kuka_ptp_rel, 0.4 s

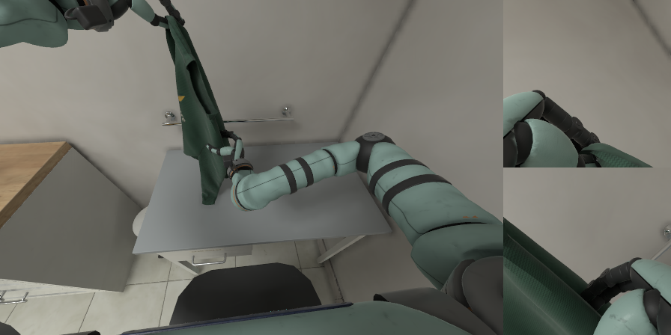R joints 73 31 -87 120 127 107 -26, 464 56 559, 60 80 -5, 80 -60 -1, 50, tips 13 9 104, 18 71 106, 3 71 105. L joints 107 78 -82 108 78 -14 62, 525 94 812, 41 -65 -64, -64 30 -71, 0, tips 12 -31 105, 18 -41 105, 3 -38 105. Torso joints 364. Base. Head -6 49. Camera 85 -7 882, 64 -7 -77, -10 -99 0

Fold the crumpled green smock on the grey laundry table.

R: PTP_REL {A1 0.16, A2 -1.21, A3 0.46, A4 -2.12, A5 0.95, A6 -1.36, A7 0.55}
R: GRIP(49.7)
L: PTP_REL {A1 0.00, A2 0.00, A3 0.04, A4 0.03, A5 -0.06, A6 -0.04, A7 0.08}
